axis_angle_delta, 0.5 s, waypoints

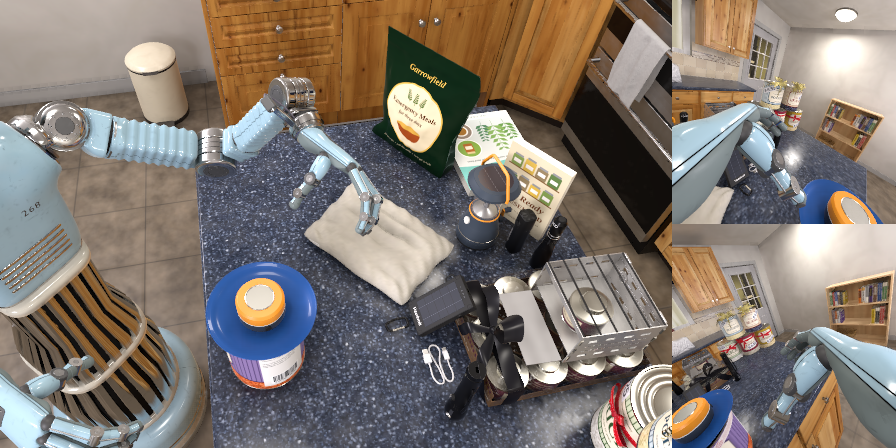R 530 -133 314, 20 80 -57, 97 -24 0, 108, tips 16 23 126, 25 155 127, 7 155 127, -11 156 122, -28 155 104. L 612 303 327, 11 -81 -57, -99 -9 -7, 108, tips 16 -23 126, 25 -155 127, 6 -155 127, -12 -156 122, -27 -155 104. Camera 935 -185 1050, -33 52 -79, 84 55 1

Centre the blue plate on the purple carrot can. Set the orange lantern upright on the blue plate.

done
